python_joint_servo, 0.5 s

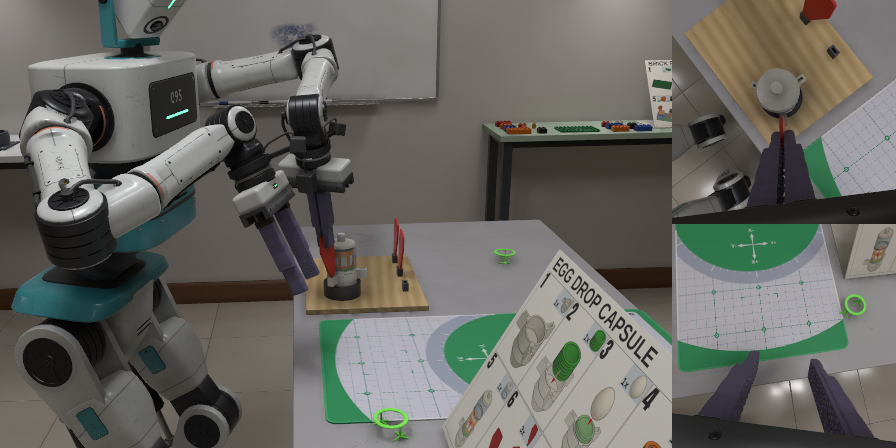R joints 60 56 -57 133 -121 97 68, 439 -225 167, 42 -1 -91, -3 -100 0, 60. L joints 103 6 -105 93 -83 89 160, 419 27 148, 6 23 -97, 97 -26 0, 3. Torso joints 330. Base. Camera 715 -1294 589, -20 94 -29, 98 20 -1
right.servo_j([1.050, 0.978, -1.000, 2.317, -2.115, 1.699, 1.183])
right.gripper.move(0.060)
left.servo_j([1.793, 0.105, -1.832, 1.631, -1.446, 1.556, 2.792])
left.gripper.move(0.003)
torso.move(0.330)
base.move(0.000, 0.000, 0.000)

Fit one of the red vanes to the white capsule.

left.servo_j([1.787, 0.106, -1.837, 1.633, -1.452, 1.550, 2.794])
left.gripper.move(0.024)
